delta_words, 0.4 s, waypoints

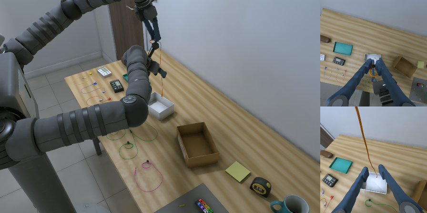R -27 668 1053, 37 70 61, 85 0 -52, 32. L -39 493 1084, 25 95 19, 60 0 -80, 11. Camera 917, -2 64 77, 100 4 0

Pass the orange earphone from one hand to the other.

R right 6 down 4 away 10 tipaway 0 L right 0 close 11
